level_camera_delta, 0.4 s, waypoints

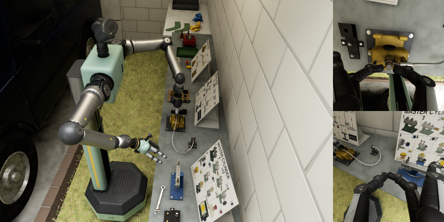R -21 1156 998, 75 58 32, 39 0 -92, 0, tips 0 -10 144, 23 93 137, 0 4 146, -23 91 138. L 115 1286 1461, 0 100 0, -7 0 -100, 18, tips 0 18 129, 23 -102 130, 0 -17 131, -23 -100 132. Base. Camera 1398, 2 65 76, 100 -3 0

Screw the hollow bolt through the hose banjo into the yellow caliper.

R500500500t500502499i500503497m500496498r500500500 L499500502500400500501t500500500i500500500m500500500r500496496 B500500500
